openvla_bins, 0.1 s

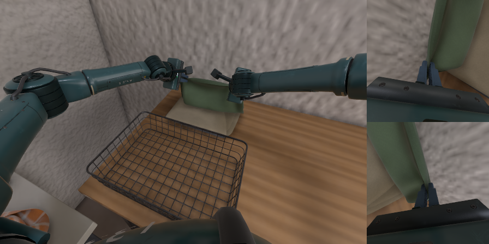R 205 -137 631, 20 -17 96, 23 -95 -22, 6. L 6 -190 697, 47 -8 88, -21 96 20, 7. Base. Head 14 43. Camera 1298, 0 -73 -68

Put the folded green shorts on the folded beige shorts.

125 137 128 120 126 129 10 125 136 128 121 126 130 17 128 128 128 128 128
